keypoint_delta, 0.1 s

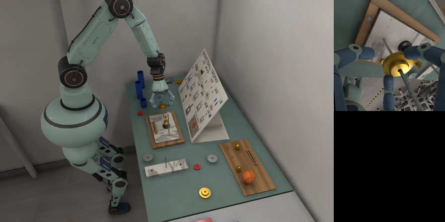R -65 905 1064, 8 93 -35, 20 -36 -91, 51, tips 0 -34 138, 30 15 136, -30 15 136. Base. Camera 1010, -3 66 75, 100 4 0

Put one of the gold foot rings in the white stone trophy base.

R500521500503494486497505514t500500500i495500499m505499499 B500500500
